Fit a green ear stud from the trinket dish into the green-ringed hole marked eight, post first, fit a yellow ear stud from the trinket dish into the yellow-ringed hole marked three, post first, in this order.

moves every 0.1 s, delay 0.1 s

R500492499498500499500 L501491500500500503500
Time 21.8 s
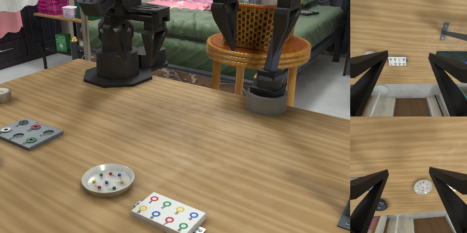C525 R477561442500600501578501438066 L526543401501600500578499438066

R499493496497503499500
R498495492497507499495
R495498485496516498500
R493503479494526497495
R491507473493535496500
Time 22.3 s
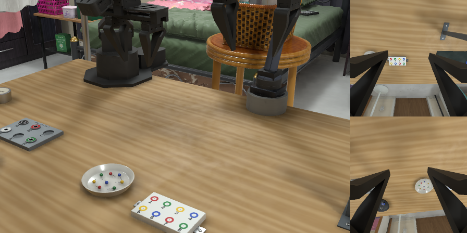C525 R477561441500600501575500433061 L526544401501600500578499438066

R489510470492541496495
R489512467492544495500
R488513466492545494496
R488514465492546493500
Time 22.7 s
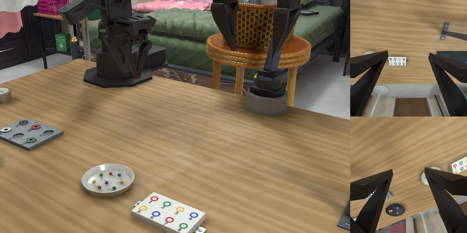C525 R474566434502600495542494409051 L526544401501600500578499438066

R488515465492546493495
R487515465492546492500
R487515465492545492500
R486515465492545491500
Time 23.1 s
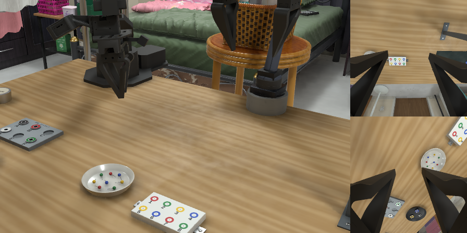C525 R470572425504599487492488401043 L526544401501600500578499438066

R486515466492545490500
R486517467492545489500
R487519468493545488497
R488520470493543489500
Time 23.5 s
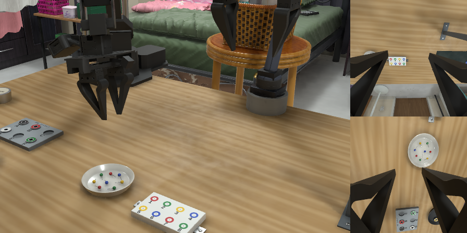C525 R466579416505598479444486418043 L526544401501600500578499438066

R490520473494539489500
R493517476494532491500
R494512479494524493500
R496507483494516495500
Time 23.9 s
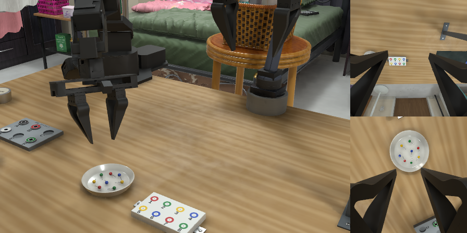C525 R464588409505596473413491451040 L526544401501600500578499438066

R497503486495509497500
R498500490
hold
hold
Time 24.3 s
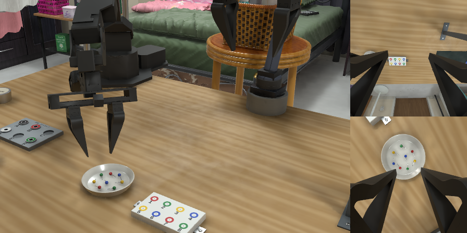C525 R463592406505595470407493463040 L526544401501600500578499438066

hold
R499493495497501500473
R500498496497504500500
R502503498497506500500
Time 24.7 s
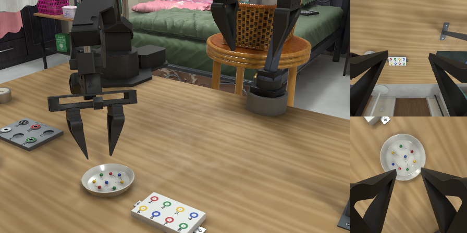C525 R463593405505595469407493464037 L526544401501600500578499438066

R503509499497507500500
R504513500497506500500
R504513499497505500500
R503512499
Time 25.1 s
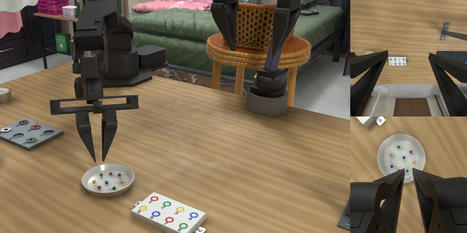C525 R463595405503594467405493470013 L526544401501600500578499438066

R503509500
R502505500
hold
R502499499
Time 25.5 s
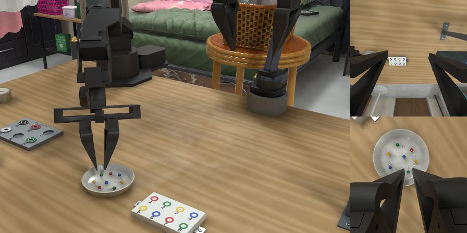C525 R463599405502594466404492473013 L526544401501600500578499438066

hold
hold
R502499498
R501501497
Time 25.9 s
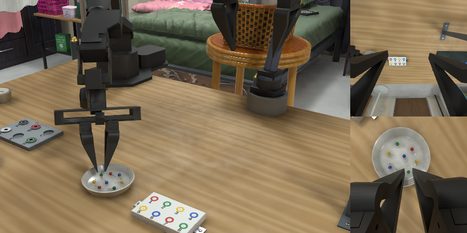C525 R463600405502594466404492473013 L526544401501600500578499438066

R501503497499501499500
R501503497
hold
R501498498499500500500
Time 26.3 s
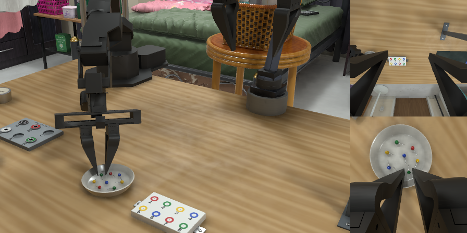C525 R463602405502594466404493473013 L526544401501600500578499438066

hold
hold
R501497498499500500487
hold
hold
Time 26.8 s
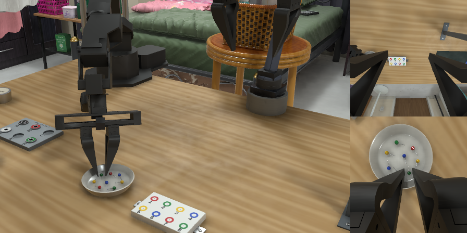C525 R464602405502594466404493473009 L526544401501600500578499438066

R500497498
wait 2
R500479495497500500500
R501463492495500500500
R504454490494499499500
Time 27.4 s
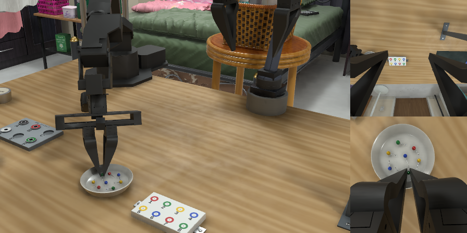C525 R464602405502594467404493473004 L526544401501600500578499438066

R507449487493496499500
R509456485493486501500
R509469483493475503500
R509474481492465506500
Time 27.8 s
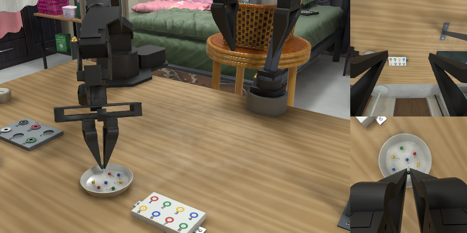C525 R465597404504594467406492466004 L526544401501600500578499438066

R509477478490460507500
R510481477489458508500
R511483476488458508500
R511484476486458509500
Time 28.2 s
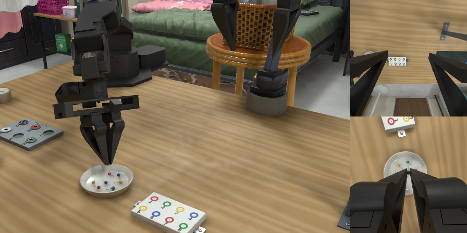C525 R468593398512592463431481430004 L526544401501600500578499438066

R511484476485458509500
R512484475483458510500
R513483474482459510500
R516483473481459511500
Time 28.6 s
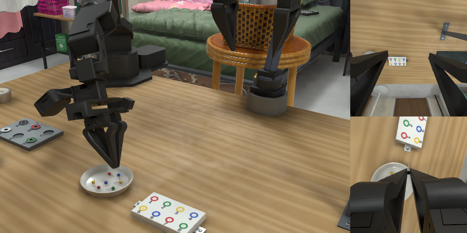C525 R472591393522588459473465410004 L526544401501600500578499438066

R518484473480460511500
R519485473479460512500
R520485475478460512500
R521485475476461513500
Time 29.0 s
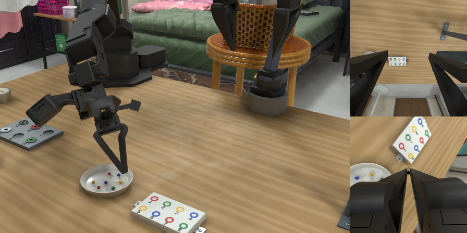C525 R477590386530584454520448417004 L526544401501600500578499438066

R522485477475462513500
R522485477474463514500
R523485477473464515500
R522485478473465515500
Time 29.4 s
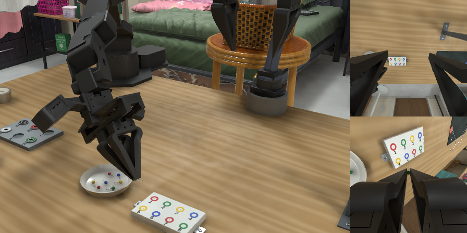C525 R483589380539577450559437449004 L526544401501600500578499438066

R522485479472466516500
R523485480471466516500
R523485481469467517500
R524486482469468517500
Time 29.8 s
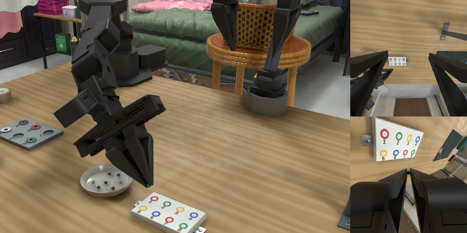C525 R489588375545571446581442493004 L526544401501600500578499438066

R523487483468469518500
R523488485468470518500
R522488486467472518500
R520489488469475517500
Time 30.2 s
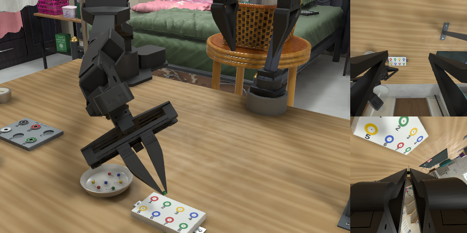C525 R495589371552563442586465539004 L526544401501600500578499438066

R517489489471479515500
R514488491476483512500
R510488492480488509500
R508491494487493505500
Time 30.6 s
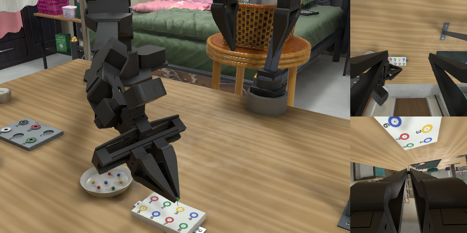C525 R499589368556555438576494564004 L526544401501600500578499438066

R506494495
hold
hold
hold
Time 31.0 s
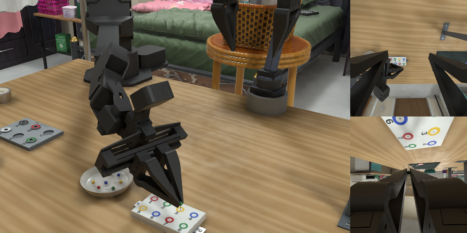C525 R500591368557553437574502568004 L526544401501600500578499438066

hold
R505497500499500501500
R506504502
R507510503500500502500
R505512503499500503500
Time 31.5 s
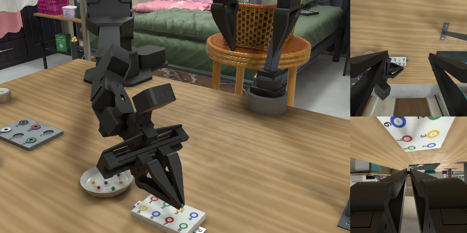C525 R501592368556553437574502568004 L526544401501600500578499438066

R504509502499500503500
R502506501
hold
hold
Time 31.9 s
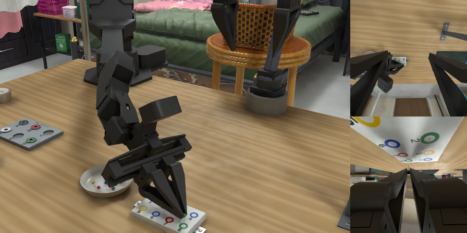C525 R502597369555555437573505568004 L526544401501600500578499438066

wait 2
R501494498498500500500
R501494497
hold
R500492497498500500500
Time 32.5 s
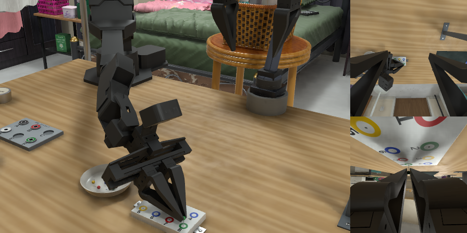C525 R502598369554556437573505568004 L526544401501600500578499438066

hold
hold
R501492497496498502500
R501492498494496504500
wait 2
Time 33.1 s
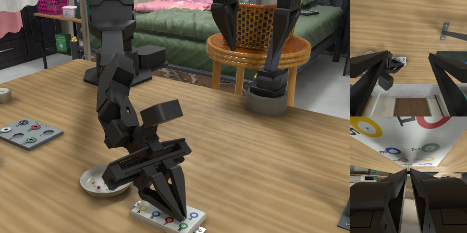C525 R502598369554556437572508569004 L526544401501600500578499438066

R500491498
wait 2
R500492498498500500500
R500493498
hold
R499494498499500500500
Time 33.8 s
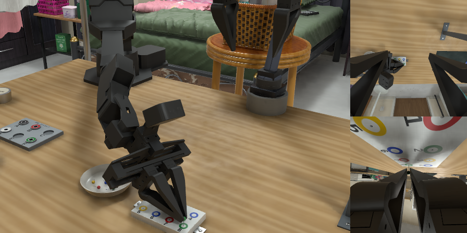C525 R502598369555555437570511571004 L526544401501600500578499438066

hold
hold
R499494498
R498495497
R498496497498501500500
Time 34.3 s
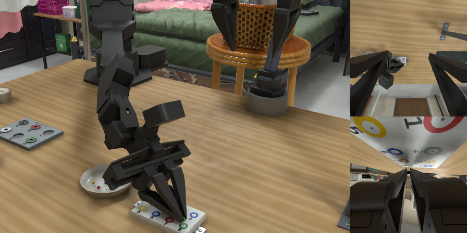C525 R502598369555555437570511570004 L526544401501600500578499438066

hold
hold
hold
R501479496496500499500
hold
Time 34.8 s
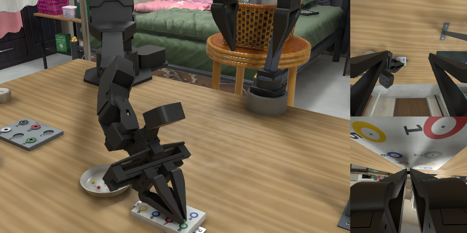C525 R502599369555555437570511571004 L526544401501600500578499438066

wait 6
R501479496496500499513
hold
hold
R500479496
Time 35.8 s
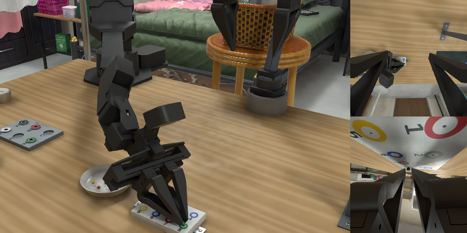C525 R502599369555555437570512571014 L526544401501600500578499438066

hold
hold
R502464496
R502450496495500500500
R498444499495498501500
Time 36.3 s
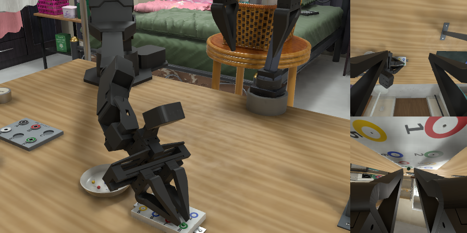C525 R502599369555555437570511570017 L526544401501600500578499438066

R494439501495496504505
R488434505495489510500
R481435510497483518508
R475442516499478525500
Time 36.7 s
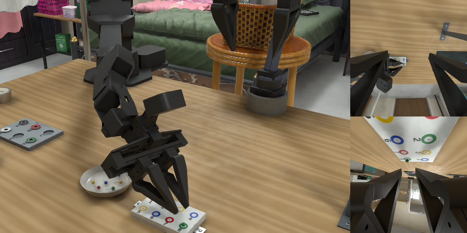C525 R501595371555561443564513576026 L526544401501600500578499438066

R471449523501476531505
R470451530503477535500
R470449534503478537506
R470448536503481538500
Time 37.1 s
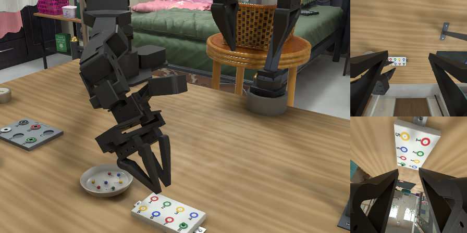C525 R492591380545581463536522591037 L526544401501600500578499438066

R471452535504484539500
R470469533506487541500
R470487530509491541500
R473494524508494539500
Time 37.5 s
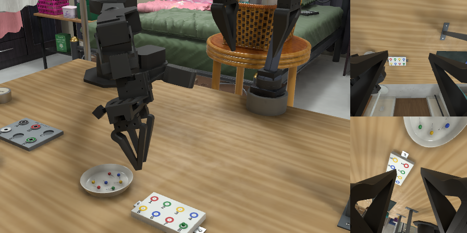C525 R482589392512597479510520597039 L526544401501600500578499438066

R478495519505497535500
R484496510502499529500
R489501505500500522500
R493506506501501514500
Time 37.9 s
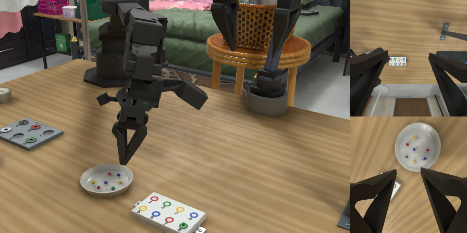C525 R475590398477596485500515599039 L526544401501600500578499438066

R495508507502501508500
R497506507
hold
hold
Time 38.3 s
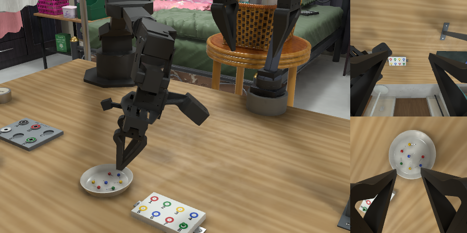C525 R473593400468594488499512599039 L526544401501600500578499438066

hold
R502498497498500501473
R502500496497501501500
R502504495496501501500
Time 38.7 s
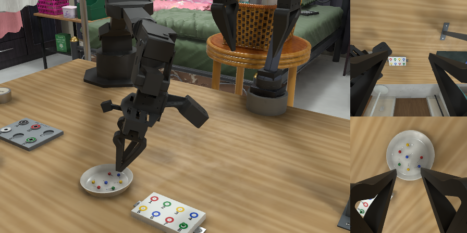C525 R473594400467594489500512599039 L526544401501600500578499438066

R501505495496501501500
R501506496
R501506497
R502504498498500501500
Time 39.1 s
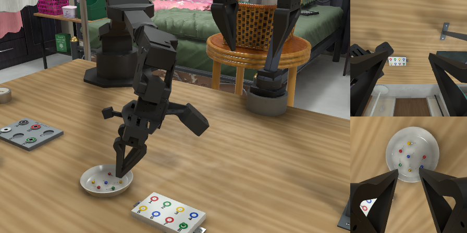C525 R473597399466593487501514599029 L526544401501600500578499438066

R502502499
R502499499
hold
hold
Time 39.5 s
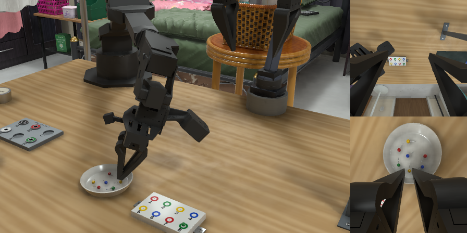C525 R473599399465593487501514599012 L526544401501600500578499438066

R499497498498501499500
R498499498498502499500
R497501498
R497501498499502500500
R497501498
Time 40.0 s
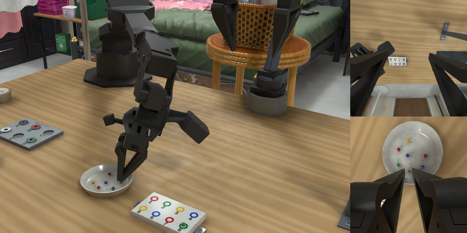C525 R473600399466593486502515599012 L526544401501600500578499438066

hold
hold
R498496498499501500488
hold
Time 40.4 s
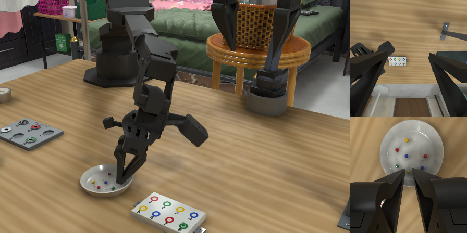C525 R473601399465593487503515599012 L526544401501600500578499438066

hold
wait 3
R499476495496500499500 L505486498
R501459494494500498500 L509482495
R503450494493501498500 L515474490
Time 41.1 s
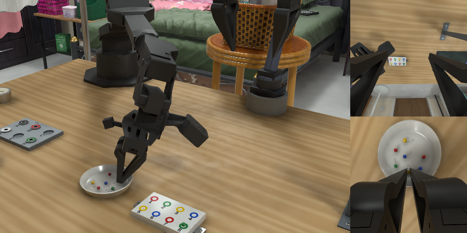C525 R473602399465593488503514599004 L526544401501600500578499438066

R507443493491503498500 L521466486
R511440490484511499500 L525458483
R516443487477520499500 L527456482
R519449485471527499500 L524459484
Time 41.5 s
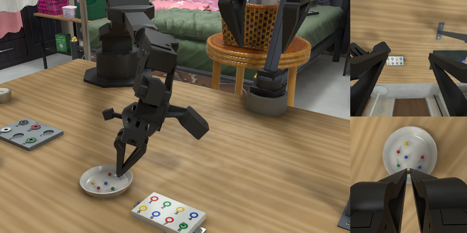C525 R473597399465593487506516599004 L530540398503600500578498438066

R520456484468531498500 L520463487
R520466483466531497500 L515469492
R520475483466531496500
R520478482465530495500
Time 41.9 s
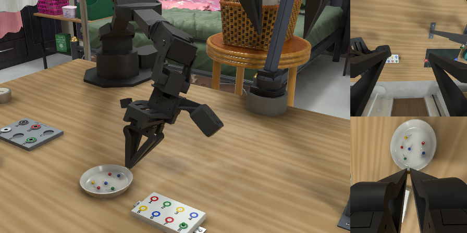C525 R478592396458588477537540584004 L535535394504600501578498438066

R520479482465529493500 L506479499
R520481481465528491500
R520484481465527489500
R521487480464525486500
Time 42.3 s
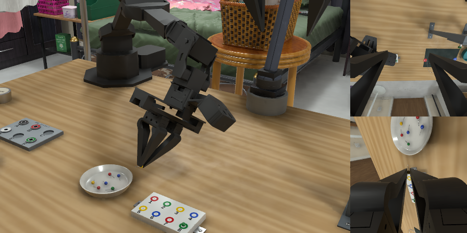C525 R483589391453579462563561548004 L535534393504600501578498438066

R523486479463524484500
R524487479463522482500
R524490480464520481500
R525489478464519478500
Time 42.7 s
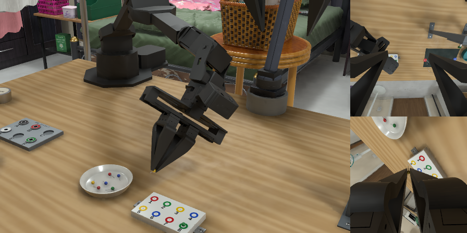C525 R489587386452570448581558503004 L535534393503600501578498438066

R524490479464517477500
R521497482468514477500
R518502486472511478500
R513508492479508482500
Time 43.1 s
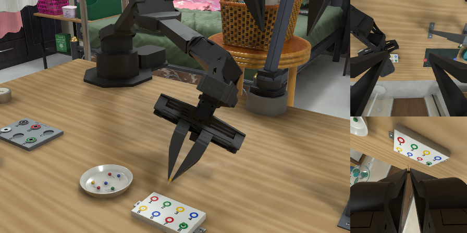C525 R496587380455559434589531467004 L535534393503600501578498438066

R510509495484506486500
R508503497489503491500
hold
hold
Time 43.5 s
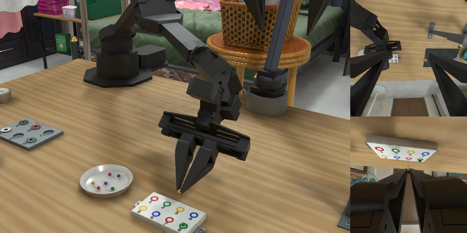C525 R499591378458554427589508455004 L535534393503600501578498438066

hold
hold
R501482497494499496500
R499473495491499493500
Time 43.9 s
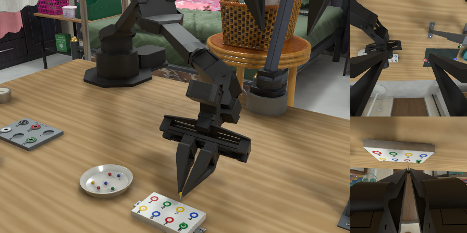C525 R499592378459553426589506455004 L535534393503600501578498438066

R499471494490499492500
R498465493490500492500
R499463494491500494500
R500466495492500495500
